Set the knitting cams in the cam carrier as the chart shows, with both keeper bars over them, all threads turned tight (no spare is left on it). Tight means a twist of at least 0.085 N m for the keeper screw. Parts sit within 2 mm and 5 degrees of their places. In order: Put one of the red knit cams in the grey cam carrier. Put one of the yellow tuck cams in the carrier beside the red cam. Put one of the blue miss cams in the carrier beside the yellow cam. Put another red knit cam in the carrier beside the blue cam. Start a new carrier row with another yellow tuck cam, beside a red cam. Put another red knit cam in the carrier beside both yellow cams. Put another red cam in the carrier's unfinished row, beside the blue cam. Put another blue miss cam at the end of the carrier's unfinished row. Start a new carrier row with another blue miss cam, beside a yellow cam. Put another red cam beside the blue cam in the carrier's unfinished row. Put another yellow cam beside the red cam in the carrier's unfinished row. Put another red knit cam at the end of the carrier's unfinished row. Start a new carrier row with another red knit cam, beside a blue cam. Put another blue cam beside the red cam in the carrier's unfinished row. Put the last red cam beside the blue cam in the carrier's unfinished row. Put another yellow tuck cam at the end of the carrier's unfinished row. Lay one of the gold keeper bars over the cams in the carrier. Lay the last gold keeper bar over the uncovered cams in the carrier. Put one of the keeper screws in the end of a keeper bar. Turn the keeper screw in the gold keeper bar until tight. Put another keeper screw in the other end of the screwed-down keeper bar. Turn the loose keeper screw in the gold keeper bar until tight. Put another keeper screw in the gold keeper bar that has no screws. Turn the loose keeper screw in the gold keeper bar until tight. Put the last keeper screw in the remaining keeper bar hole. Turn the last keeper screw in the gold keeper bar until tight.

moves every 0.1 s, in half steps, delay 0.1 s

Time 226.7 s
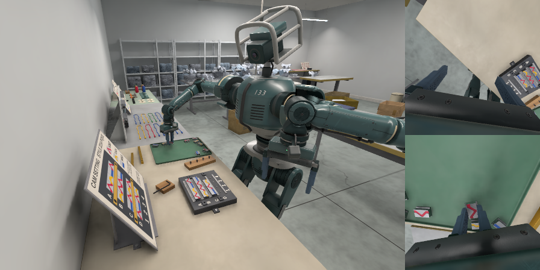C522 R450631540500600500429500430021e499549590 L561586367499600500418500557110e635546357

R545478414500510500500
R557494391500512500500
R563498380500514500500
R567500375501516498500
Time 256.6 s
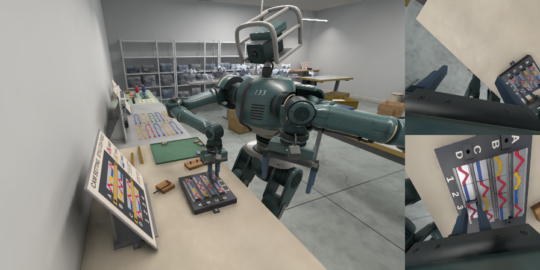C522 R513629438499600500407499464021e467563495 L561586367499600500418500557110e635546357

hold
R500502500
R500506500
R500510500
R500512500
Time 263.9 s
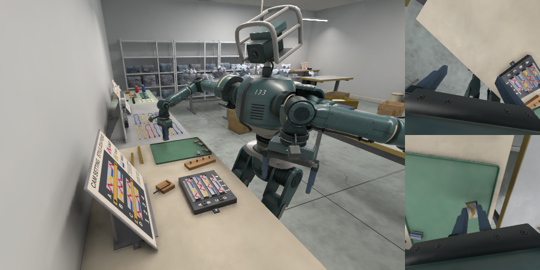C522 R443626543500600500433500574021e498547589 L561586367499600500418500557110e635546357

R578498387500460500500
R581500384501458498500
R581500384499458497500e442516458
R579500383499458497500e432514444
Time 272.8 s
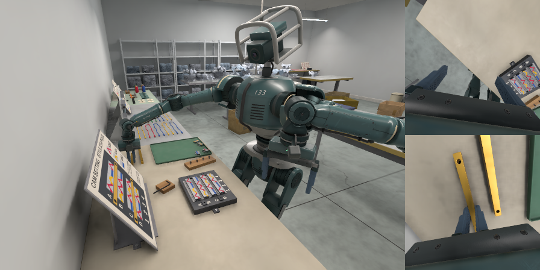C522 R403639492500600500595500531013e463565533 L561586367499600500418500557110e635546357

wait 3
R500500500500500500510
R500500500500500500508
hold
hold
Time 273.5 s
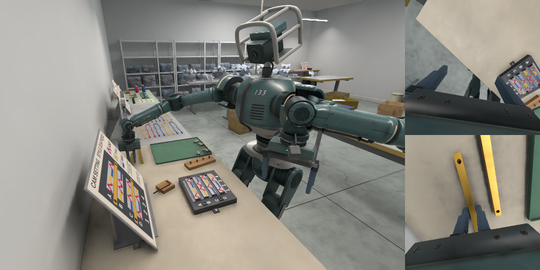C522 R403639492500600500595500531021e463565533 L561586367499600500418500557110e635546357

R500498500
R499496502
hold
hold
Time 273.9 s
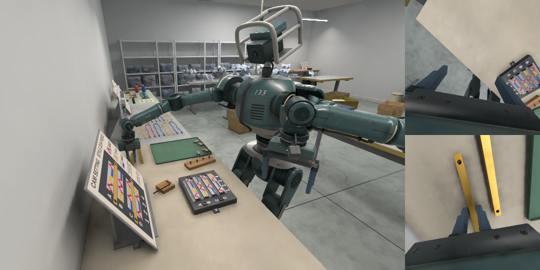C522 R403638492500600500595500531021e463564533 L561586367499600500418500557110e635546357

R500500500500500500487
hold
hold
hold
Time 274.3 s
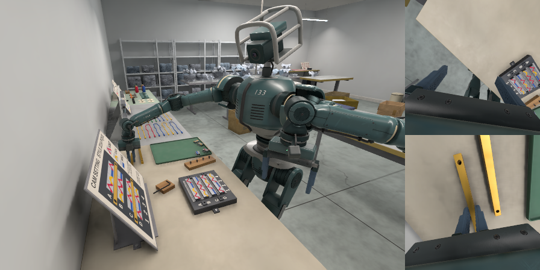C522 R403638492500600500595500531013e463564533 L561586367499600500418500557110e635546357

hold
R502500501500500500495
hold
R500500500
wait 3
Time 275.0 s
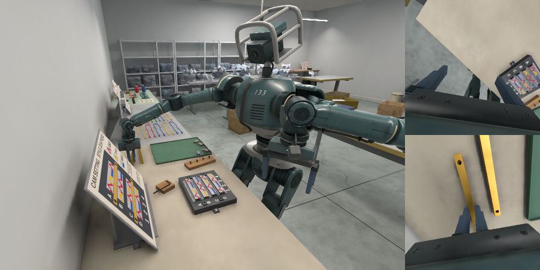C522 R403638492500600500595500531013e463564533 L561586367499600500418500557110e635546357

R500488500
R500472500
R500450500
R503436497
R519448494499500502500
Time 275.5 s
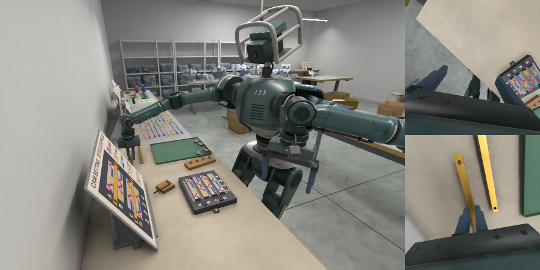C522 R403631492500600500595500531013e462560536 L561586367499600500418500557110e635546357

R540472488499498502500
R566490480499498504500
R587496468498498506500
R599498461497498508500
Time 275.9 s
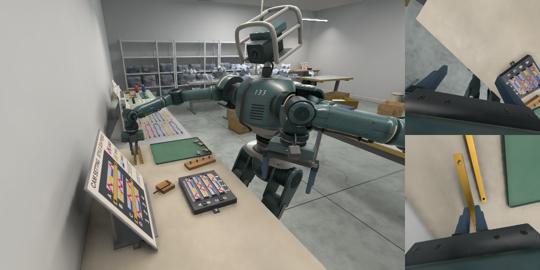C522 R411625489498600499595503532013e464558543 L561586367499600500418500557110e635546357

R599498455497500508500
R597500450498500506500e502496507
R594502447498498506500e497496495
R591500442497498508500
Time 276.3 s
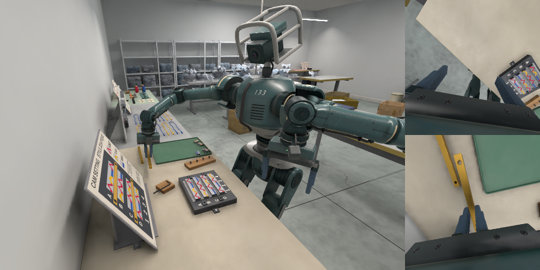C522 R435625478490600498594510532013e465557549 L561586367499600500418500557110e635546357

R590498437498498506500
R587498434496498505500
R583500433496498507500
R573500440498498506500
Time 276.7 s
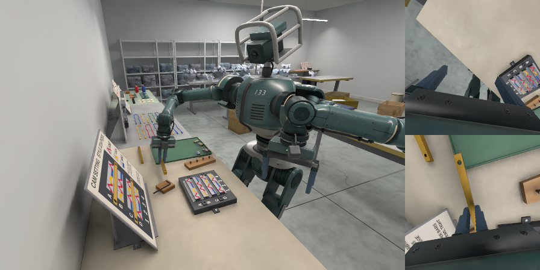C522 R452625466486599495593515533013e464559543 L561586367499600500418500557110e635546357

R562500447498498506500e501550446
R557498447498498506500e521604450
R563500439498500506500e540636435
R569500430497500508500e554628415
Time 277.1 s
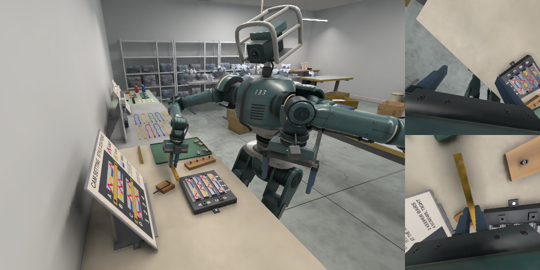C522 R467625454481598494592520535013e465571531 L561586367499600500418500557110e635546357

R574500423497500508500e561604404
R575498421497500508500e562578403
R572500423497498509500e562558407
R566500429496498507500e557542418
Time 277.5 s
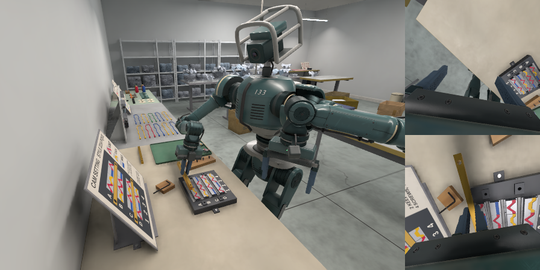C522 R483625438476597492591525534013e477595511 L561586367499600500418500557110e635546357

R549502449496498505500e542524442
R530504468e528512465
R513508485
R504510495
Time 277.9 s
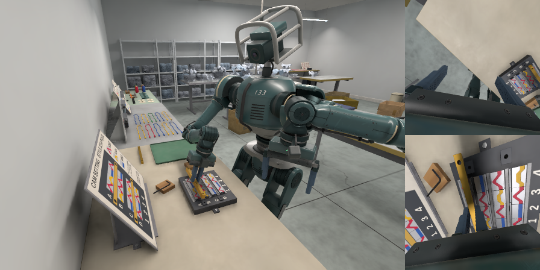C522 R494626426472595490589530535013e488601498 L561586367499600500418500557110e635546357

R500506500
hold
hold
hold
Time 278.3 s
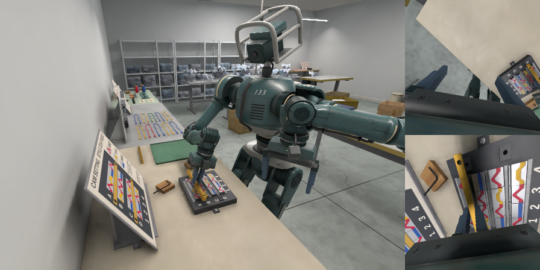C522 R494627426472595490589530535013e488601498 L561586367499600500418500557110e635546357

hold
R503508499
R504514499502500501500
R504512499
R502508501
R502506501
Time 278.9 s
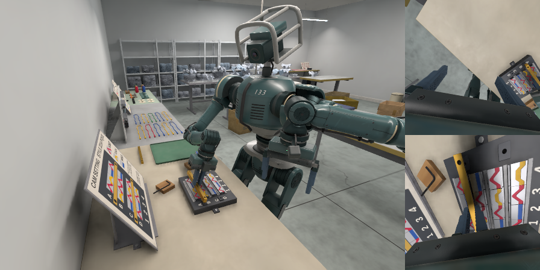C522 R495629426472595490589530535013e488602498 L561586367499600500418500557110e635546357

hold
R502502501
R503504503501500498500
R501504503506500489500
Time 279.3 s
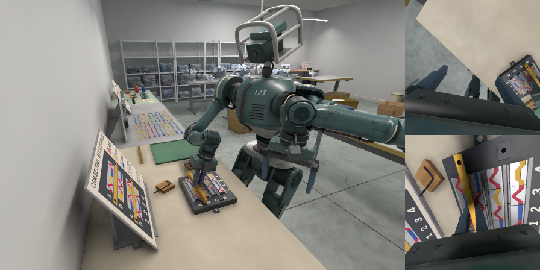C522 R495630426472595490589530535013e489602499 L561586367499600500418500557110e635546357

R500504500509500478500
R501504498512500470500
R499506497510500470500
R498506499508500475500
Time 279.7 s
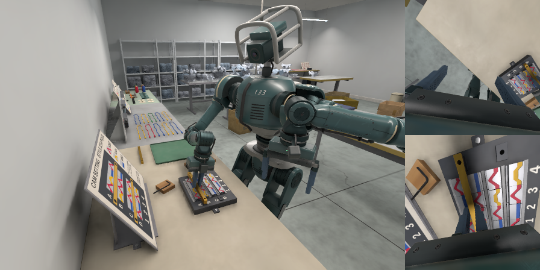C522 R495631426486599496592515536013e489602497 L561586367499600500418500557110e635546357

R498504499506500483500
hold
R498502499503500499500
hold
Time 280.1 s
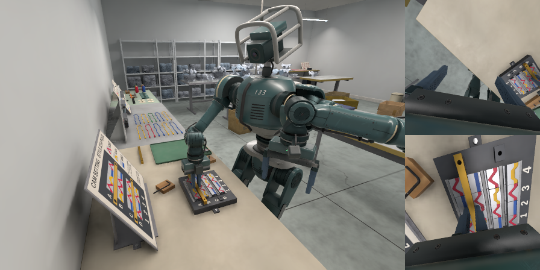C522 R495631426500600500593500537013e489602496 L561586367499600500418500557110e635546357

hold
R500500500500500500500
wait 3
R500500500500500500510
R500502500500500500508
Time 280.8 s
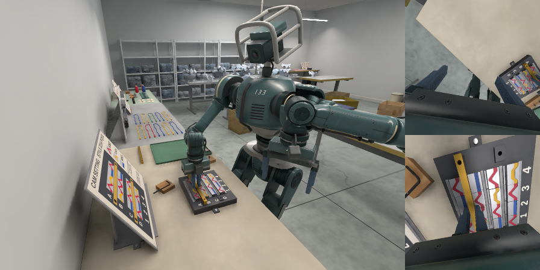C522 R495631426500600501593500537013e489602496 L561586367499600500418500557110e635546357

hold
hold
hold
R498492499
R498480499e487486496
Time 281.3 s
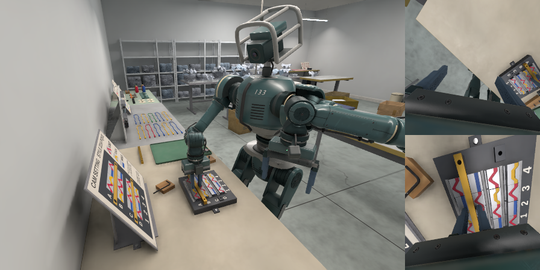C522 R494631426500600501593500537021e489601496 L561586367499600500418500557110e635546357

R497468501499498502500e476476496
R494462506502494501500e475474498
R480472521502478501500e467472516
R463490536500456500500e444458547
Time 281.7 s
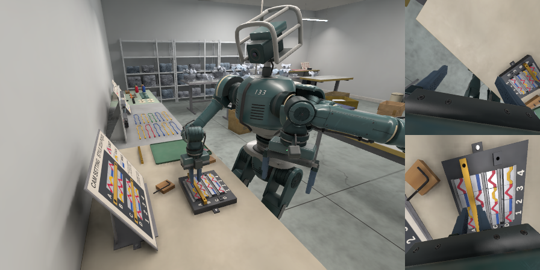C522 R493625426500600501591500541021e485597495 L561586367499600500418499557110e635546357

R445500551498438499500e426434570
R434500560500428500507e431432580
R430498565500422500500e454450582
R432500566500420500500
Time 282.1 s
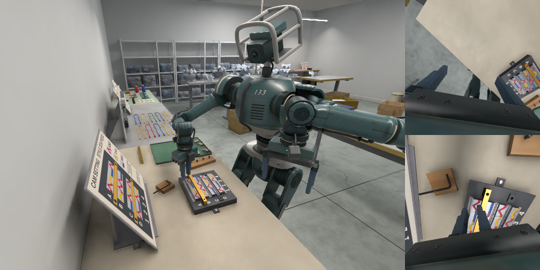C522 R481624438499600501562500578025e472585508 L561586367499600500418500557110e635546357

R430500565500420500500
R430500565500422500500
R431500563499422502500
R431500563499420502500
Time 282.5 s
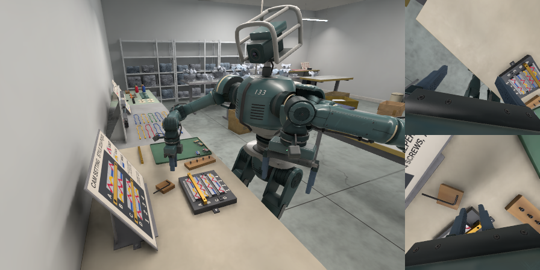C522 R465624452499600500508500600028e467578525 L561586367499600500418499557110e635546357

R430500565500420500500
R430500565500420500500
R430500565499420502500
R430500565499420502500
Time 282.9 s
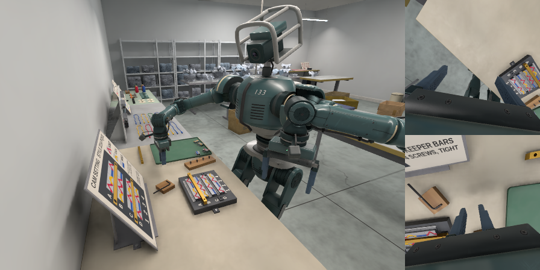C522 R450624466500600499450500587028e466572539 L561586367499600500418499557110e635546357

R430500565502420501500
R430500565502420501500
R430500565499420502500
R430500565499420502500
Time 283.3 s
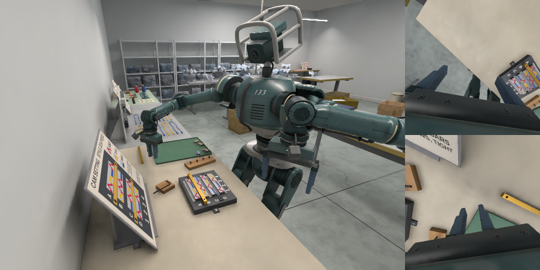C522 R435624481500600500410500544028e467568548 L561586367499600500418499557110e635546357

R430502565502420501500
R431502563502422501500
R437514557499430502500
R448532548499440502500
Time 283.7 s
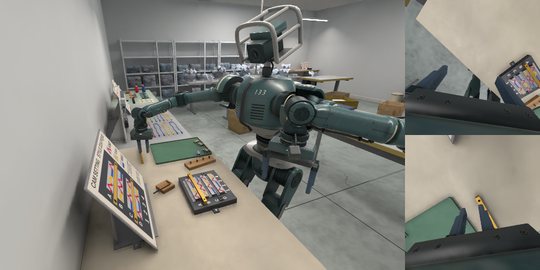C522 R419625494501600500401501487028e468565551 L561586367499600500418499557110e635546357

R468538532502460501500
R485530512500482500500
R495518503499494502500
hold
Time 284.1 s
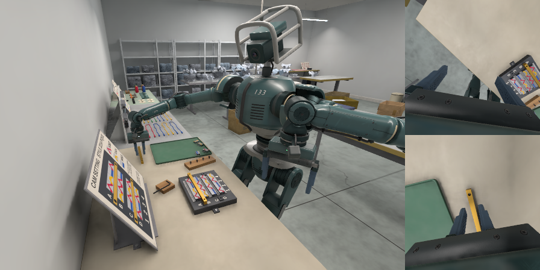C522 R413632500501600499407501463028e468566551 L561586367499600500418500557110e635546357

hold
hold
hold
R497500508
R494500519
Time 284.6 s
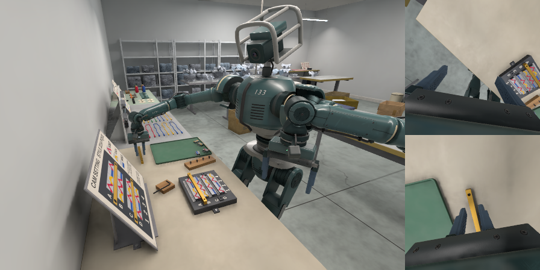C522 R413632500500600500407500463028e468566551 L561586367499600500418500557110e635546357

R486500542
R480502561
R478516560500502500500
R482528547
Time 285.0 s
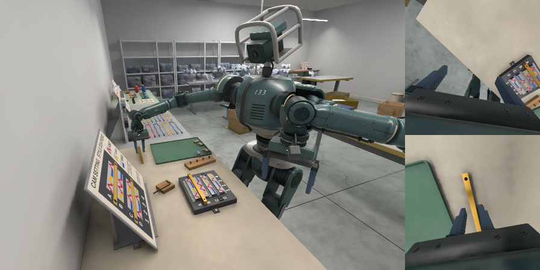C522 R410633510500600500407500463028e469566554 L561586367499600500418500557110e635546357

R491532527
R497526509
R500514500
R500506500
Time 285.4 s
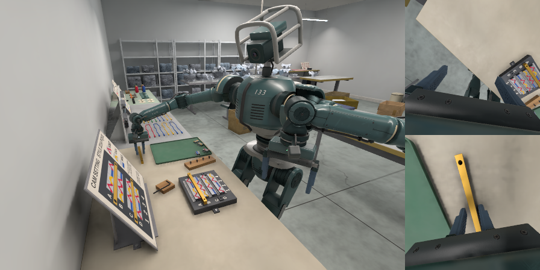C522 R408639515500600500407500464028e470567555 L561586367499600500418500557110e635546357

hold
R500500500500500500480
hold
hold
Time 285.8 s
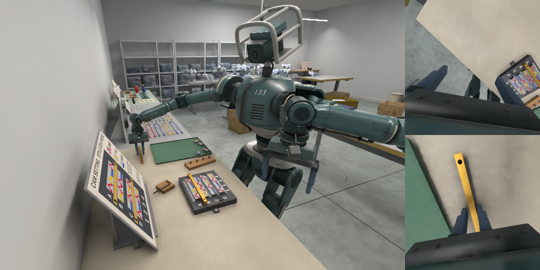C522 R408639515500600500407500464017e470567555 L561586367499600500418500557110e635546357

hold
hold
R500500500500500500494
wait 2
R500488500
R500474500
R501446498
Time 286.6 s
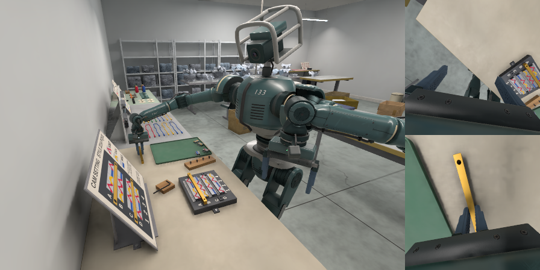C522 R408638515500600500407500464013e470567555 L561586367499600500418500557110e635546357

R503428497
R517436487
R535460471499500502500
R557482454499500504500
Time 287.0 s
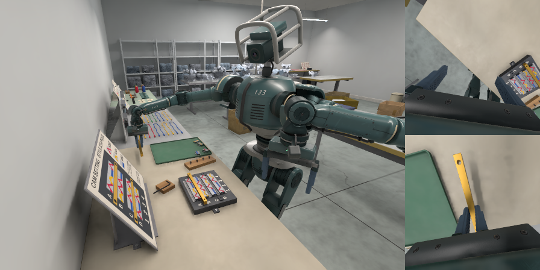C522 R410626514500600500407500464013e470563558 L561586367499600500418500557110e635546357

R575494440498500506500
R583500433498500506500
R586500432498500506500
R587500430496500505500
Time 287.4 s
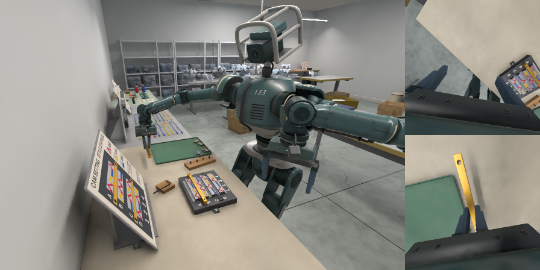C522 R427623500495600499407495464013e473563562 L561586367499600500418500557110e635546357

R587500430496500505500e495504490
R585500429496500505500e490506480
R585498429496500507500
R587500430498500506500
